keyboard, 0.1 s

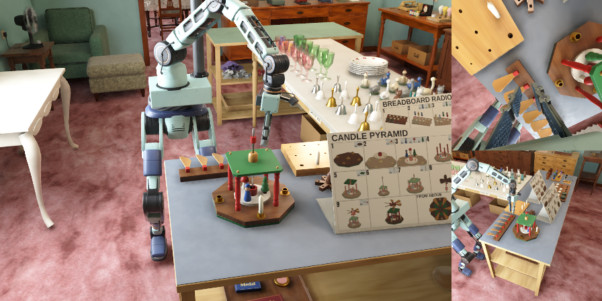R 132 654 1387, -11 99 2, -16 1 -99, 28. Base. Camera 794, -1 45 89, 100 2 0

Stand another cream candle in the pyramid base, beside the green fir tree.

B 2 16 -0.1
